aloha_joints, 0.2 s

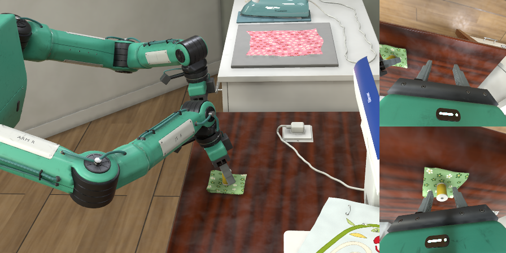R joints 69 7 -79 71 54 -76 44, 705 64 31, 32 12 -94, -34 94 0, 50. L joints 57 41 -51 100 61 -103 46, 630 258 110, 14 0 -99, -2 100 0, 55. Torso joints 555. Camera 848 -1394 949, -14 88 -46, 99 13 -7
[0.992, 0.711, -0.886, 1.738, 1.065, -1.796, 0.801, 0.50, 1.212, 0.125, -1.385, 1.246, 0.949, -1.323, 0.767, 0.46, 0.555]

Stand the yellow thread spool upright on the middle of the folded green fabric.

[0.992, 0.711, -0.886, 1.738, 1.064, -1.796, 0.801, 0.50, 1.247, 0.134, -1.358, 1.281, 0.973, -1.375, 0.770, 0.46, 0.555]
